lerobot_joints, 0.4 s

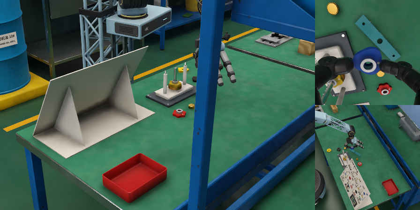R joints 43 35 13 97 -9 49 5, 639 -382 962, 1 1 -100, 85 -53 0, 40, tips 0 -34 159, 30 126 155, 0 29 161, -30 126 155. Torso joints 485. Base. Camera 1174 -1846 1640, -41 78 -47, 88 47 2
{"j1.pos": 42.8, "j2.pos": 35.1, "j3.pos": 12.6, "j4.pos": 96.8, "j5.pos": -8.8, "j6.pos": 49.0, "j7.pos": 5.3, "grip.pos": 26, "thumb_x.pos": 0.0, "thumb_y.pos": -33.8, "thumb_z.pos": 158.6, "index_x.pos": 30.3, "index_y.pos": 125.9, "index_z.pos": 155.3, "middle_x.pos": 0.0, "middle_y.pos": 29.1, "middle_z.pos": 161.1, "ring_x.pos": -30.3, "ring_y.pos": 125.8, "ring_z.pos": 155.1, "t1.pos": 484.6, "forward.pos": 0.0, "left.pos": 0.0, "turn_left.pos": 0.0}

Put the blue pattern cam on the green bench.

{"j1.pos": 37.0, "j2.pos": 42.4, "j3.pos": 10.8, "j4.pos": 91.0, "j5.pos": -8.5, "j6.pos": 46.7, "j7.pos": 17.5, "grip.pos": 16, "thumb_x.pos": 0.0, "thumb_y.pos": -23.8, "thumb_z.pos": 154.4, "index_x.pos": 30.3, "index_y.pos": 126.0, "index_z.pos": 155.2, "middle_x.pos": 0.0, "middle_y.pos": 12.2, "middle_z.pos": 154.0, "ring_x.pos": -30.3, "ring_y.pos": 125.9, "ring_z.pos": 154.9, "t1.pos": 483.7, "forward.pos": 0.0, "left.pos": -0.1, "turn_left.pos": 0.0}
